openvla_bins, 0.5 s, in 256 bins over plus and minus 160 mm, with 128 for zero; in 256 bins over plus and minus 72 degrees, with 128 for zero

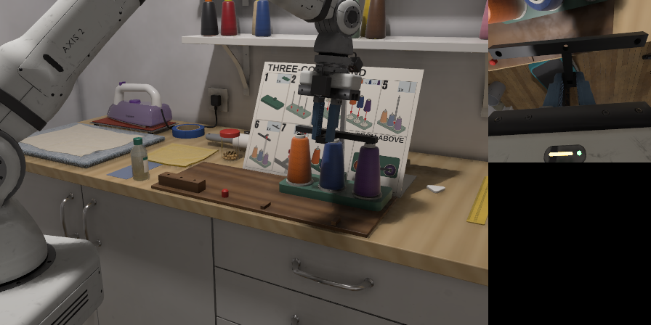R 156 -54 949, -9 98 17, 79 18 -58, 19. Camera 421, -1 -95 -31

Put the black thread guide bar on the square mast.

131 99 130 129 192 148 0
